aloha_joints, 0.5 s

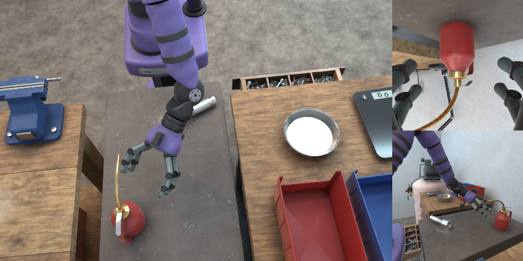R joints -15 27 2 121 -101 46 52, 619 -18 115, 66 -53 -53, 63 78 0, 98, tips 18 -57 147, 18 57 147, -18 57 147, -18 -57 147. Torso joints 510. Camera 956 143 975, -47 -2 -88, 8 99 -7
[-0.263, 0.478, 0.030, 2.106, -1.756, 0.802, 0.908, 0.77, 0.018, -0.057, 0.147, 0.018, 0.057, 0.147, -0.018, 0.057, 0.147, -0.018, -0.057, 0.147, 0.510]

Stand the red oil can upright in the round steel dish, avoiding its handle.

[-0.223, 0.549, 0.008, 2.050, -1.823, 0.767, 0.940, 0.78, 0.018, -0.057, 0.146, 0.018, 0.057, 0.147, -0.018, 0.057, 0.147, -0.018, -0.057, 0.147, 0.510]
